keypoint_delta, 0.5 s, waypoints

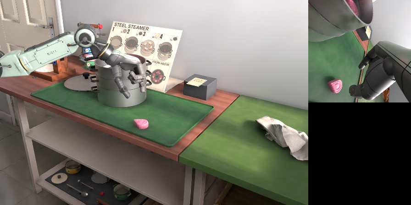R -70 428 1005, 36 85 -38, 72 0 69, 33, tips 20 20 149, 19 92 150, 8 53 90, -14 49 79. Camera 558, 0 43 90, 100 -1 0

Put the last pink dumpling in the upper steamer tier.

R505575448545490507527489532t500499500i500500500m500500500r500500500
